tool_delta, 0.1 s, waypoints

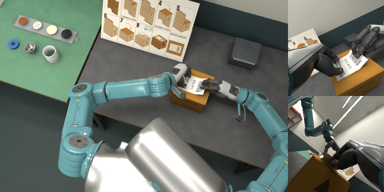R 244 1129 421, -80 50 32, -46 -87 20, 0, tips 15 40 123, 21 49 125, 3 50 125. L 172 1133 453, 39 92 -2, -35 13 -93, 26, tips 15 -26 125, 21 -68 125, 4 -68 125. Base. Camera 2102, 0 95 32, 100 0 0

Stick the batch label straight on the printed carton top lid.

R500501500500500500500t500499500i500501500m500501500 L499500508500500500501t500500500i500500500m500500500 B500500500
